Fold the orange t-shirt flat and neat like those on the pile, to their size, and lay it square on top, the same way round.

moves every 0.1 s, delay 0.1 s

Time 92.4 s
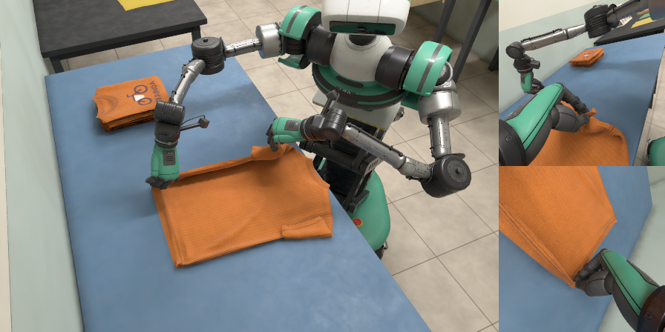C548 R439727447452584525528541413000t513540625i522549625m505551627r488547622l472549610e470684536 L523716476484592535593526475000t515463625i522448626m508447627r487453622l472451609e628710432

R504502491507499507500 L508505479506500503500e519505502
R504502491507499506500 L508506478506500503500
R504502491507499506500 L509507478506500503500
R504503492507499506500 L509509479506500503500
R504504492506499506500 L508510480506500503500
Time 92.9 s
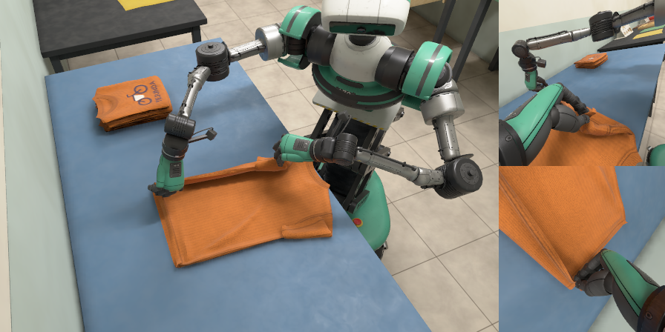C548 R441728442443574534524555420000t513540625i522549625m505551627r488547622l472549610e474683526 L527719465479587545592533478000t515463625i522448626m508447627r487453622l472451609e637713434

R503505493505499505500 L507510481506500502500
R503505494505499505500 L507510483506500502500
R502505495505499504500 L506511485505500502500
R502504496504499504500 L506510487504500502500
R502503497502500503500 L505508490503500502500
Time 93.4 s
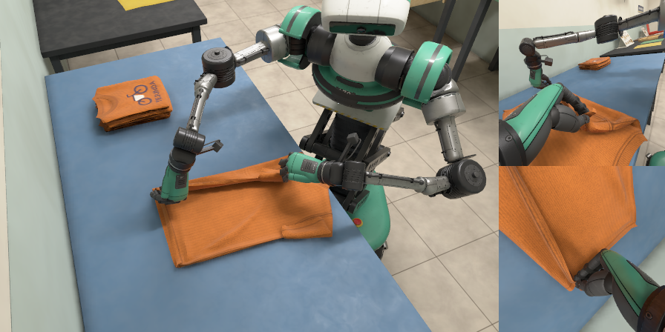C548 R442730439437566540520564426000t513541625i522549625m505551627r488547622l472549610e479683518 L530724456476581553590539482000t515463625i522448626m508447627r487453622l472451609e642718437

R502503498502500502500 L504506492502500501500
R500502499e503497496
L500501499
L500500500
hold
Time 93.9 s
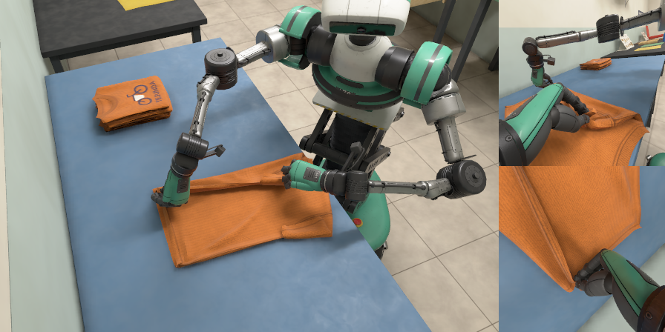C548 R442731438435563542518567428000t513541625i522549625m505551627r488547622l472549610e481682516 L531727453474579556590541483000t515463625i522448626m508447627r487453622l472451609e644720438

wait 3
R500500500 L501500499502500501500
R500501500 L502501497503500502500
R501501499 L503503494505500502500
R501501499 L503503492506500503500
R500502499 L504504492506500503500
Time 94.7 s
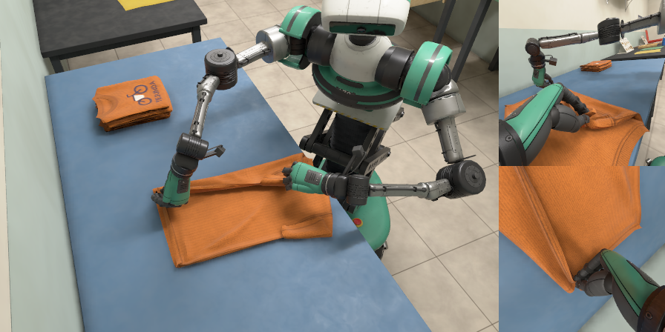C548 R442732438435563542518567428000t513541625i522549625m505551627r488547622l472549610e481683516 L531727452473577558589543484000t515462625i522448626m508447627r487453622l472451609e644721439

R500502499 L504505492506500503500
R500502499 L504505492506500503500
R500502499 L504504492506500503500
R500501499 L503503494505500502500
R501501499 L502502496504500502500
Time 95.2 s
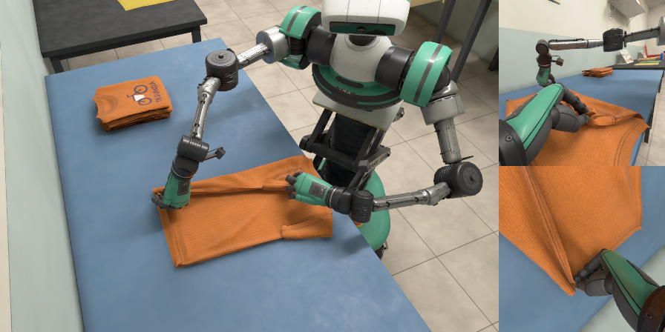C548 R443733437435563542518567428000t513541625i522549625m505551627r488547622l472549610e481683515 L533729447469567567586550490000t515462625i522448626m508447627r487453622l472451609e645725442

L502501498
R500500500
hold
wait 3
Rt504521492i498489496m500492496r500501500l500501500 Lt505459477i497525487m497514492r500498500l500499500
R500499500t503508496i499499499m499501497r499508501l498507501 L500499500t502476489i498510495m497504495r500491501l499492501
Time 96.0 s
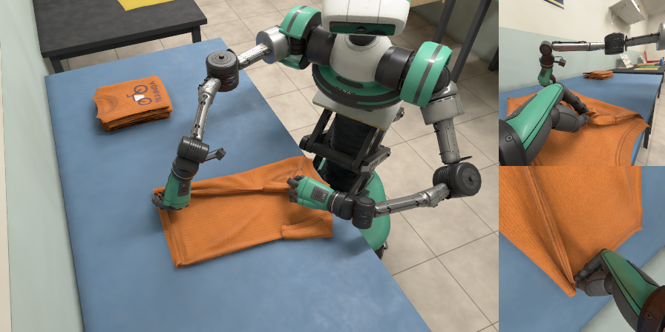C548 R443733437435563542518567428000t513541625i522549625m505551627r488547622l472549610e482683514 L534730446468564569585552492000t515462625i522448626m508447627r487453622l472451609e644726442

R500498500t502493499i499512501m499511498r500514501l499515501 Lt500500498i500492500m498492499r499485500l499485501
R500497500t502487500i500517501m500515500r500515500l500518500 L500499500t500511500i500485500m498487499r500484501l500484500
R500497500t503485500i499517499m500514500r501509499l501511499 L501498499t501514500i501485499m498489499r501489499l501490499
R501497500t500491501i499510499m500507500r500508499l501506499 Li500491499r501493499l501494499
R501496500t500497500i499503499m500502499l501503499 L501498499t500504500i500498499m500499500l501496499
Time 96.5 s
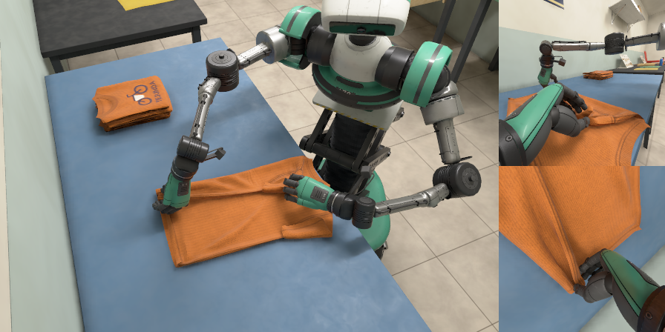C548 R443733437435563542518567428020t515530624i522564626m504565626r488562622l471567610e482683514 L534729446468564569585552492020t515469624i521435626m504434625r487436622l472435610e644726442

R501496499 L501498499i500501500r500498500
R501496498i500499500 L501498498
R502497497 L502498497
R503496496 L503497494
R504495495 L505497491
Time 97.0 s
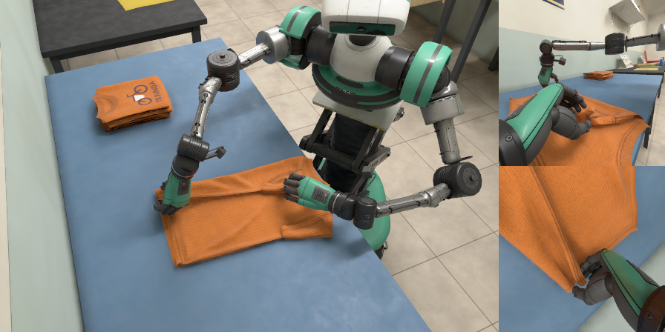C548 R443731436435563542518567428025t515527624i521567625m504567625r487567621l472570609e483682513 L534729445468564569585552492026t515474624i521433625m504433625r488433621l473431609e645725442

R505494493 L506497489e502494497
R506494492 L507497489
R506493492 L507496489
R506493493 L507495488
R506490494498500499500 L507492488498500499500
